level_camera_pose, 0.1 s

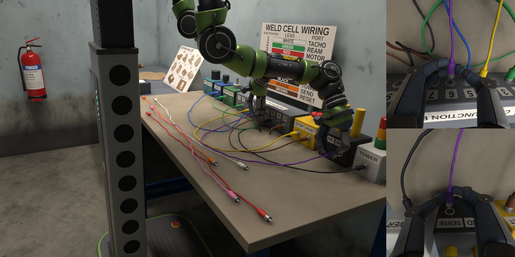R 429 386 804, 0 100 0, -47 0 88, 8, tips 0 -14 144, 12 10 146, -12 10 146. L 266 386 1167, -3 100 8, -37 -9 93, 8, tips 0 14 144, 12 -11 146, -12 -11 146. Base. Camera 436, 1 37 93, 100 -2 0
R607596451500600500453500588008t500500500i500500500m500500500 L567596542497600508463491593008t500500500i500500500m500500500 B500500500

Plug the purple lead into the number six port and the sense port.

R609597452500600501452500587000t500519492i500483492m500484493 L568597543497600508463491593000t500482492i500516493m500515494
